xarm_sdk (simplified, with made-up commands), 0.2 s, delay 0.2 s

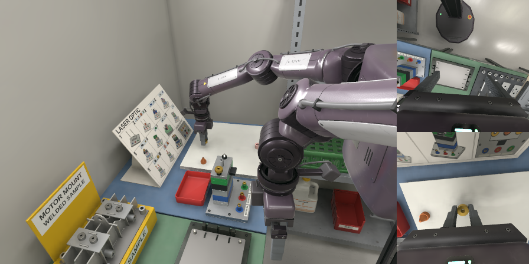R 556 -530 35, 0 0 -100, -17 -98 0, 27. L 324 131 303, 0 0 -100, 0 100 0, 110. Base. Camera 387 491 782, 15 -82 -56, -99 -12 -9
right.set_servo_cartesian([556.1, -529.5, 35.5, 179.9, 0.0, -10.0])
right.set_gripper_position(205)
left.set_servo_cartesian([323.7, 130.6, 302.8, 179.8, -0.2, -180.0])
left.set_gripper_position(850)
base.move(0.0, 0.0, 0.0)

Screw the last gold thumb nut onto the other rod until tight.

right.set_servo_cartesian([544.5, -506.0, 79.2, 179.9, -0.1, -2.6])
right.set_gripper_position(1)
left.set_servo_cartesian([323.1, 130.5, 303.0, 179.9, -0.1, -180.0])
base.move(-0.1, -0.1, 0.0)
